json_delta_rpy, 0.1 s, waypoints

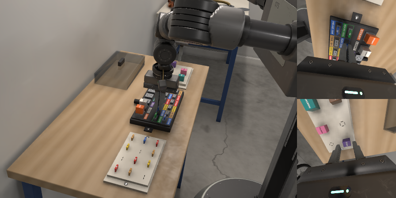R 412 -343 65, 0 0 -100, 96 -27 0, 38. L 488 48 53, 0 0 -100, 96 -26 0, 4. Camera 551 938 639, -2 -85 -53, -100 -1 7

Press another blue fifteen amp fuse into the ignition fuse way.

{"right": {"position": {"x": 1.6, "y": 0.6, "z": -0.8}, "rotation": {"roll": 0.3, "pitch": 0.0, "yaw": 0.1}}, "left": {"position": {"x": 0.4, "y": -0.2, "z": -16.2}, "rotation": {"roll": 0.0, "pitch": 0.3, "yaw": 0.1}, "grip": 0.00}}
